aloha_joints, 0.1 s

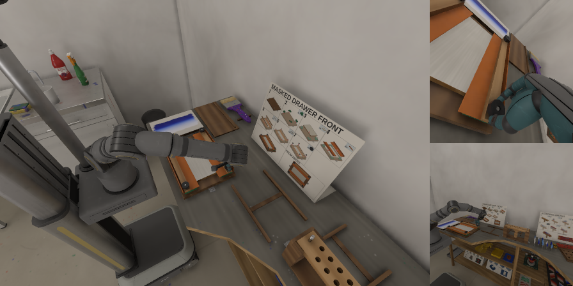R joints 62 48 41 78 7 70 -104, 477 -174 59, 0 0 -100, 32 95 0, 12, tips 10 22 104, 14 56 105, 5 38 53. Torso joints 512. Base. Camera 233 -615 703, 28 65 -71, 89 -45 -5
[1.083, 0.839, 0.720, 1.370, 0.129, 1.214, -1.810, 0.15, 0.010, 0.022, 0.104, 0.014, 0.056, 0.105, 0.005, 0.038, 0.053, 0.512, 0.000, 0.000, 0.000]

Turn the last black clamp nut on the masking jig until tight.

[1.034, 0.893, 0.721, 1.269, 0.071, 1.326, -1.888, 0.00, 0.010, 0.021, 0.104, 0.014, 0.057, 0.105, 0.005, 0.038, 0.053, 0.512, 0.000, 0.000, 0.000]
